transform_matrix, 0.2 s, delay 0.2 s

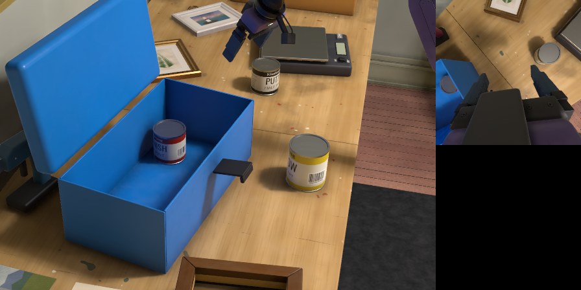R 592 -196 1090, 40 -23 -89, -51 -86 0, 94. Camera 318 1290 1864, 18 -80 -57, -97 -23 2
matrix: 0.763 -0.506 0.402 0.592 -0.448 -0.863 -0.234 -0.196 0.465 -0.001 -0.885 1.090; gripper: 0.094

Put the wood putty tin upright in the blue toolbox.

matrix: 0.730 -0.554 0.401 0.557 -0.487 -0.833 -0.263 -0.287 0.480 -0.003 -0.877 1.052
